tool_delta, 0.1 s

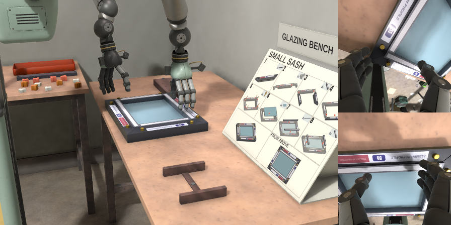R 34 477 1396, 0 100 0, 37 0 -93, 100, tips 0 -59 145, 23 58 146, 0 58 146, -23 58 147. L -207 461 1494, 19 97 -17, 72 -25 -65, 100, tips 0 60 145, 23 -58 147, 0 -58 147, -23 -57 147. Base. Camera 548, 0 35 94, 100 1 0

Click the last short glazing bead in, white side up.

R500500500500500500501t500500500i500501500m500501500r500500500 L498497506497492530500t500500500i500500500m500500500r500500500 B500500500
